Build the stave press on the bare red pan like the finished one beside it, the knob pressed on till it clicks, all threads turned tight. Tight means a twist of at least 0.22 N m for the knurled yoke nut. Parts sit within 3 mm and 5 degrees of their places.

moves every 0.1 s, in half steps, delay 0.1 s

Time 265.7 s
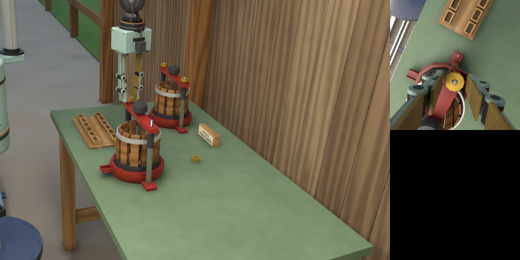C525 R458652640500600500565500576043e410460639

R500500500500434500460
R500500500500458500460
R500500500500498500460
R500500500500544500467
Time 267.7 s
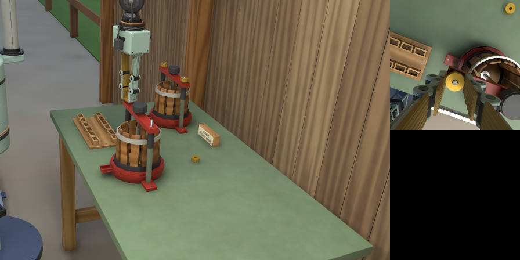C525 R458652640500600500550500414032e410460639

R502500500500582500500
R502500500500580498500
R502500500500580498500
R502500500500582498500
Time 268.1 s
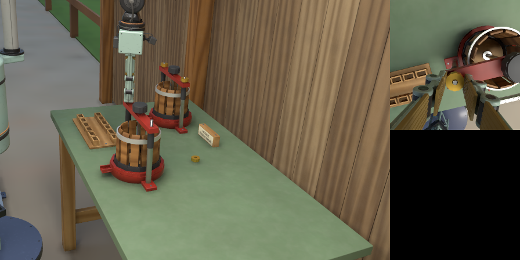C525 R458652640500600500499500400032e410460639

R502500500500582500500
R502500500502580500500
R502500500500582500500
R502500500500582500500
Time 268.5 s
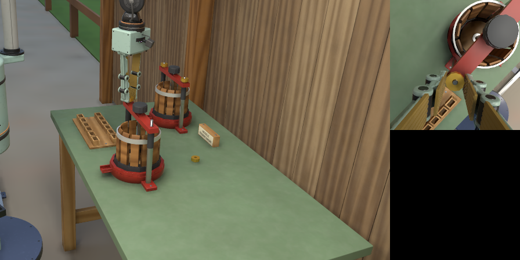C525 R458652640500600500435500424032e410460639

R502500500500580498500
R502500500500580498500
R502500500500582500500
R502500500500582500500
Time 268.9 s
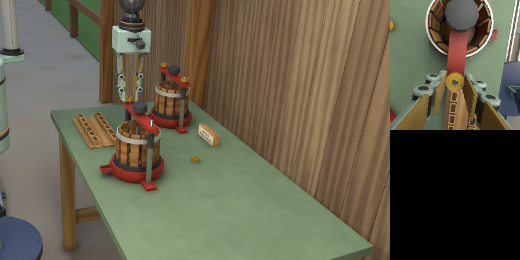C525 R458652640500600499403500476032e410460639

R500500500502582498500
R500500500500582498500
R500500498500580500500
R500500500498580500500
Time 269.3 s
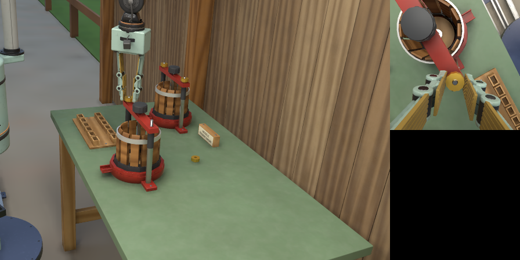C525 R458652640500600501404500530032e410460639

R500500500500582500500
R500500500500582500500
R500500500500582500500
R500500500500576500510
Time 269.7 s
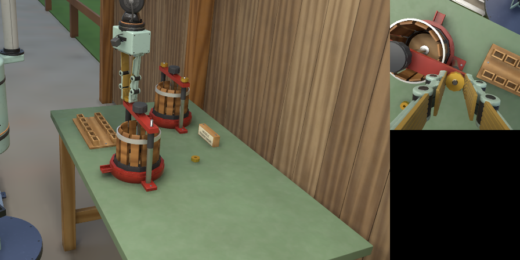C525 R458652640500600500445500584032e410460639

R500500500500554500500
R500500500500530500500
R500500500500512500500
hold
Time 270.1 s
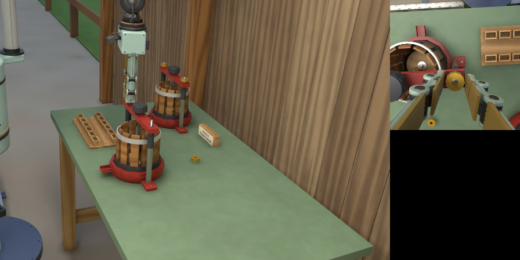C525 R458652640500600500477500597042e410460639

hold
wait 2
R500500500500466500500
R500498500500432500500
R500498500500418500500
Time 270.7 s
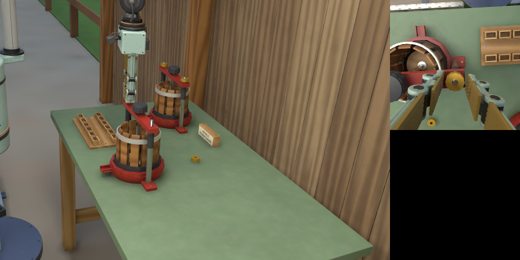C525 R458652640500600500461500592042e410460639

R500500500500418500500
R500502500500418500500
R500500500500418500500
R500500500500418500500
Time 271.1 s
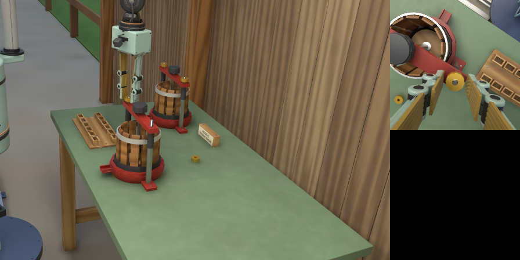C525 R458652640500600500419500559042e410460639

R500500500500420500500
R500500500500420500500
R500500500500420500500
R500500500500418500500
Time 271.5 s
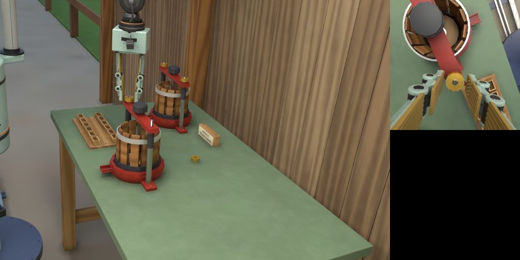C525 R458652640500600500400500501042e410460639

R500500500500418500500
R500500500500420500500
R500500500500420500500
R502500500500418500500
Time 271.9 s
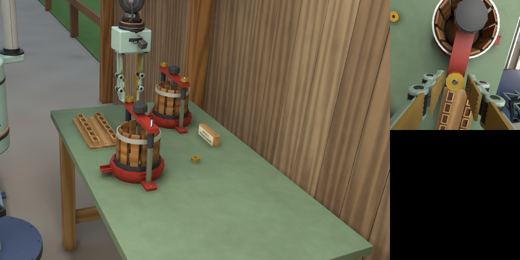C525 R458652640500600500422500437042e410460639

R500500500500418500500
R500500500500420500500
R500500500500420500500
R500500498500418500500
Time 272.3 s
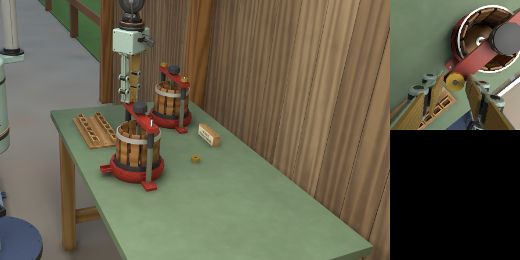C525 R458652640500600500473500404042e410460639

R500500498500418500500
R500500500498420500500
R500500500498420500500
R500500502500420500500
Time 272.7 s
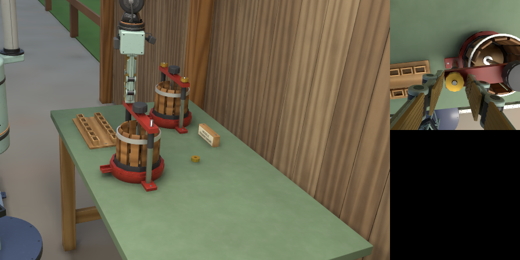C525 R458652640500600500534500406042e410460639

R500500500500418500500
R500500500500418500500
R500500500500420500500
R500500500500420500500
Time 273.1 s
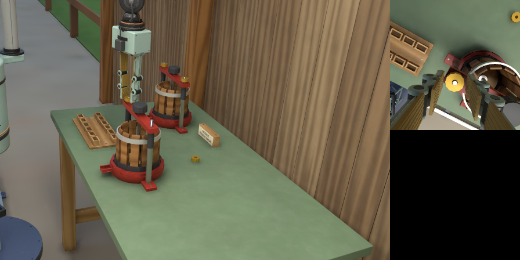C525 R458652640500600500582500443042e410460639

R500500500500418500500
R500500500500418500500
R500500500500420500500
R500500500500420500500
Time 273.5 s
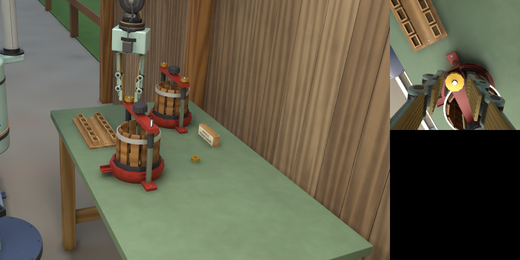C525 R458652640500600500600500494042e410460639

R500500500500420500500
R500500500500420500500
R500500500500418500500
R500500500500418500500
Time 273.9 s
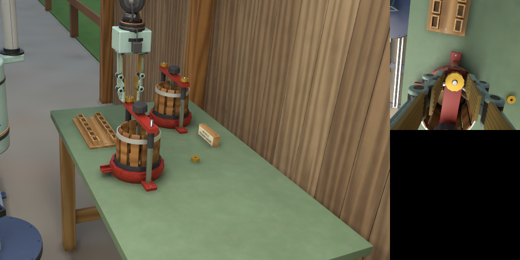C525 R458652640500600500581500559042e410460639

R500500500500420500500
R500500500500420500500
R500500500500432500460
R500500500500458500460
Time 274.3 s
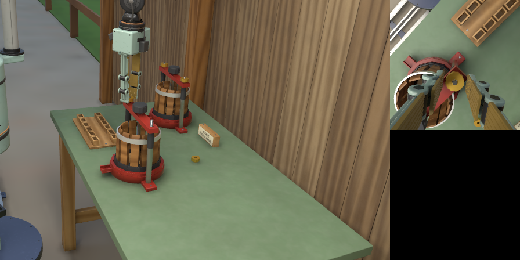C525 R458652640500600500539500592042e410460639

R500500500500500500460
R500500500500546500460
R500500500500574500500
R500500500500582500500
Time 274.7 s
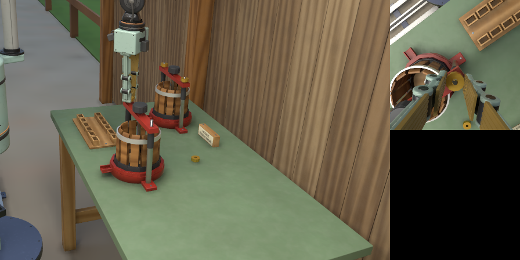C525 R458652640500600500536500593032e410460639

R500500500500582500500
R500500500500582500500
R500500500500582500500
R500500500500582500500
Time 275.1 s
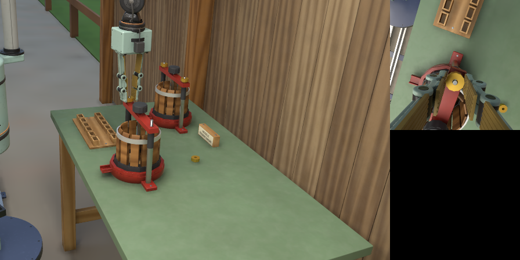C525 R458652640500600500588500548032e410460639

R500500500500580500500
R500500500500580500500
R500500500500582500500
R500500500500582500500
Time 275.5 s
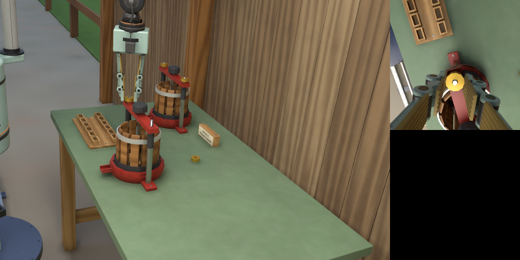C525 R458652640500600500599500489032e410460639

R502500500500582500500
R502500500500582500500
R502500500500580500500
R502500500500580500500
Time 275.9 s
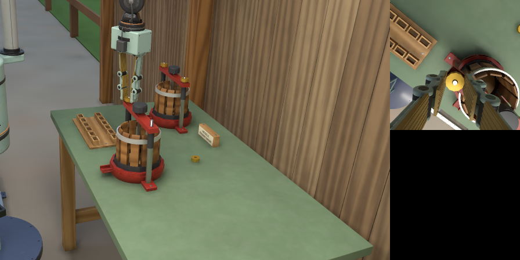C525 R458652640500600500574500433032e410460639

R502500500500582500500
R502500500500582500500
R502500500500580500500
R502500500500580500500
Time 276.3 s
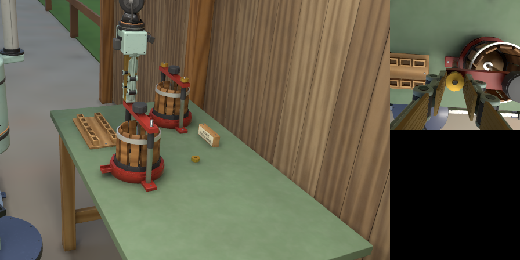C525 R458652640500600500522500402032e410460639

R502500500500582500500
R502500500500582500500
R502500500500582500500
R502500500500582500500
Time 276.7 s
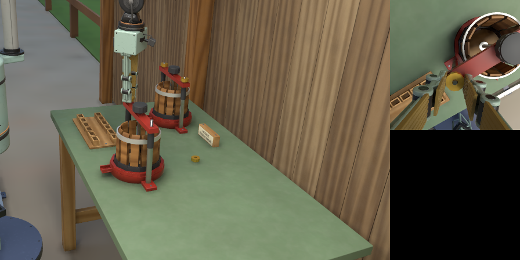C525 R458652640500600500461500408032e410460639

R502500500500580500500
R502500500500580500500
R502500500500582500500
R502500500500582500500
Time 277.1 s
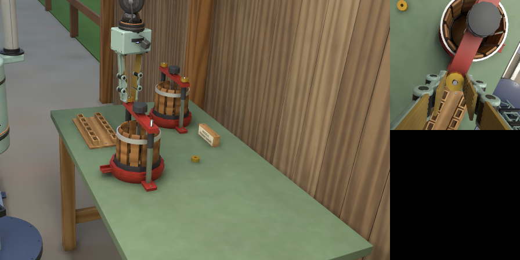C525 R458652640500600500415500447032e410460639

R502500500500580500500
R502500500500580500500
R502500500500582500500
R500500500500582500500
